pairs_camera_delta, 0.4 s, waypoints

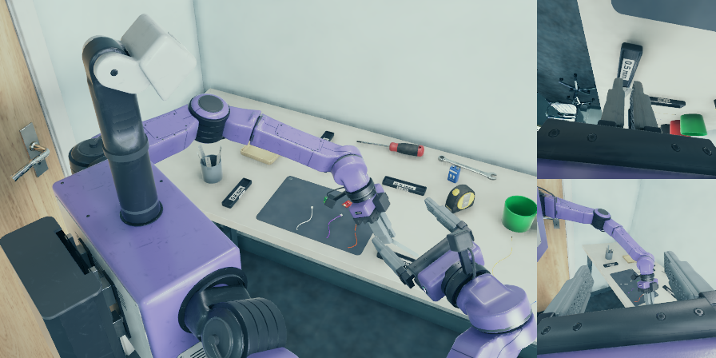R 219 76 939, -43 -52 74, 81 -59 6, 94. L 283 137 1421, 50 80 33, 50 -57 65, 12. Base. Camera 1104, -3 -76 -65

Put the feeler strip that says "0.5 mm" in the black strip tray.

R: position x=+0 y=+0 z=+0 | L: position x=+10 y=+22 z=+11 rotation rx=+0.0 ry=-0.4 rz=-0.3 grip=-4 | base forward=+0 left=+0 turn_left=+0.0
